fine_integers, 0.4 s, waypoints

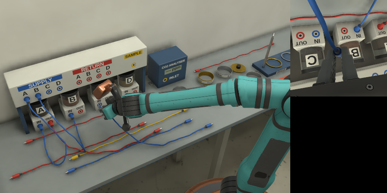R 482 444 131, 71 36 -60, -45 90 1, 12. Camera -466 633 1056, 69 -27 -67, -36 -93 1
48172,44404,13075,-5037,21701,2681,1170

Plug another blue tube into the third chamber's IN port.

54577,42414,5996,-1569,22129,877,39
